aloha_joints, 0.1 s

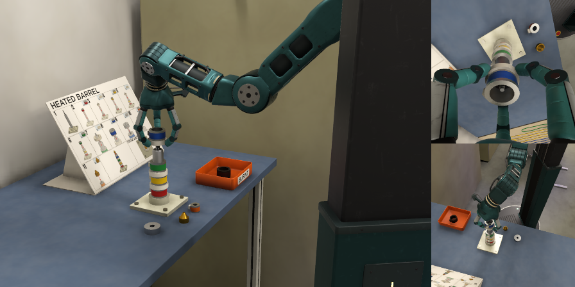R joints -60 36 74 -34 -88 -125, 393 422 194, 0 0 -100, -100 0 0, 44, tips 0 -31 151, 26 15 152, -27 15 151. Torso joints 840. Base. Camera -1011 436 652, 94 -11 -32, -12 -99 0
[-1.050, 0.626, 1.293, -0.591, -1.531, -2.184, 0.30, 0.000, -0.031, 0.151, 0.026, 0.015, 0.152, -0.027, 0.015, 0.151, 0.840, 0.000, 0.000, 0.000]

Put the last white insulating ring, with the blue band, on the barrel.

[-1.050, 0.605, 1.209, -0.597, -1.442, -2.123, 0.20, 0.000, -0.021, 0.148, 0.014, 0.008, 0.147, -0.014, 0.009, 0.147, 0.840, 0.000, 0.000, 0.000]
